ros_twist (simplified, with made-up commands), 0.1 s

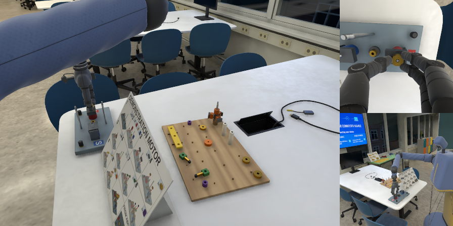R 702 68 101, 1 0 -100, 66 75 1, 18, tips 0 -21 177, 15 20 177, -15 20 178. Base. Camera 123 -710 650, 71 42 -56, 51 -86 -1

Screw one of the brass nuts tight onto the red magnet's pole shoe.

twist: {linear: {x: 0.001, y: 0.000, z: -0.003}, angular: {x: 0.04, y: 0.00, z: -1.47}}
gripper: {position: 0.023}
thumb: {thumb_x: 0.000, thumb_y: -0.021, thumb_z: -0.001}
index: {index_x: 0.000, index_y: 0.018, index_z: 0.002}
middle: {middle_x: 0.000, middle_y: 0.019, middle_z: 0.002}
cmd_vel: {linear: {x: 0.000, y: 0.000}, angular: {z: 0.00}}
